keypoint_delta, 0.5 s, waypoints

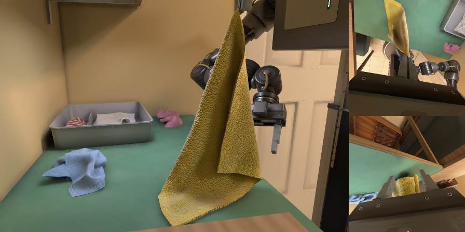R 217 233 616, -28 74 -61, 84 -12 -53, 66. L 143 -99 553, -4 98 20, -31 -20 93, 2. Base. Camera 301, 0 24 97, 100 0 0

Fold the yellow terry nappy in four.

R505498488505499501478501508 L500500500501500496499499504 B500500500
